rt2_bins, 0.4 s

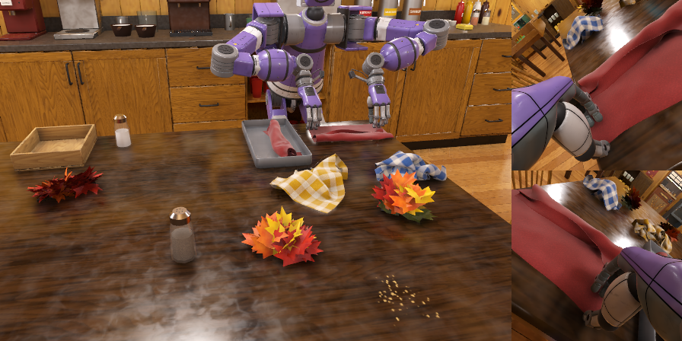R 417 -82 765, 1 0 -100, 100 6 1, 29, tips 15 24 124, 21 69 125, 4 69 125, -12 68 122. L 438 150 765, 1 0 -100, -100 5 -1, 30, tips 15 -24 124, 21 -69 125, 4 -69 125, -13 -68 122. Base. Camera 1755 -535 1258, -88 16 -44, 18 98 0

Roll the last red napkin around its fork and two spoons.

0 128 128 128 128 128 128 243 129 141 124 128 119 126 128 123 127 128 126 128 128 128 128 128 129 128 235 128 118 125 128 134 126 128 132 127 128 129 128 128 128 128
